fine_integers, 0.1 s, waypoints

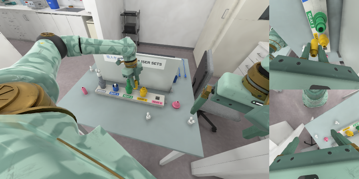R 344 -48 330, 0 0 -100, -12 99 0, 110. L 452 309 152, -2 -25 -97, 100 -9 0, 25. Base. Head 39 48. Camera 119 49 576, 52 42 -74, 63 -78 0
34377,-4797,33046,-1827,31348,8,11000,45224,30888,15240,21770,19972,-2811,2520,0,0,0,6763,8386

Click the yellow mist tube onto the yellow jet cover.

34399,-4726,33045,-1826,31352,22,11000,49440,27908,15761,21711,19938,-2700,1576,-2,0,0,6763,8386
